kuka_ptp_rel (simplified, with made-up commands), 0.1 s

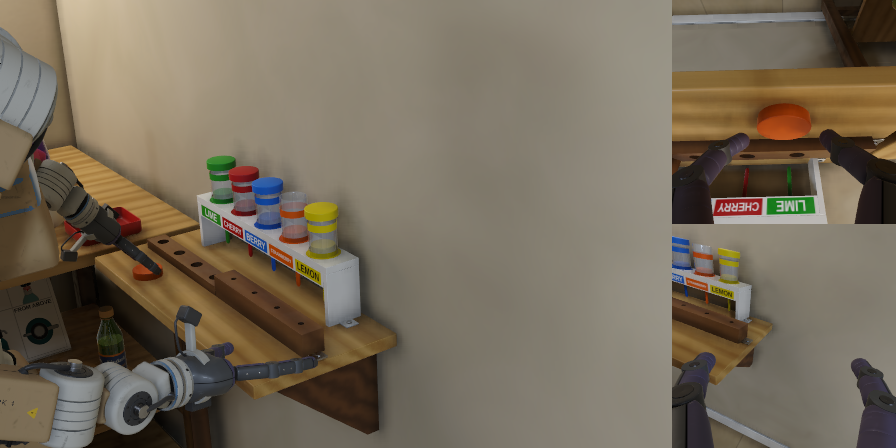R joints -37 5 -7 107 -7 8 78, 329 -196 113, 94 26 -21, 29 -94 16, 126, tips 0 -74 146, 0 74 147. L joints 11 56 -51 96 -6 -36 -17, 414 390 29, 63 0 -78, -1 100 0, 67, tips 0 42 146, 0 -41 147. Torso joints 619. Base. Camera -221 -1208 741, 52 78 -36, 82 -57 -4

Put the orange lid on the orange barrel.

L: PTP_REL {A1 0.01, A2 -0.48, A3 -0.18, A4 -0.79, A5 0.39, A6 0.39, A7 -0.41}
L: GRIP(67.8)
